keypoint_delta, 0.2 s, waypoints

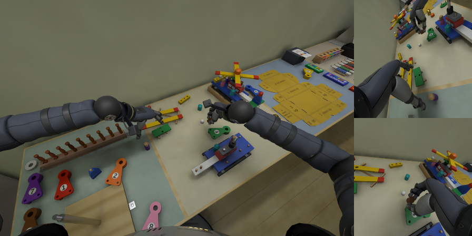R 156 524 407, -24 97 4, 18 0 98, 13, tips 15 33 124, 24 62 125, 6 60 126, -10 42 60, -21 40 55. L -115 507 346, 1 100 0, -74 1 -68, 96, tips 15 12 123, 24 -106 124, 6 -106 126, -10 -40 66, -21 -39 59. Base. Head 0 52. Camera 622, 0 78 62, 100 0 0

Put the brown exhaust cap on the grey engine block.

R504487488506500501494500476t500503499i499497499m500499499r500500500l500500499 L516525529498500510502500491t500500500i500500500m500500500r500500500l500500500 B500500500 E500499
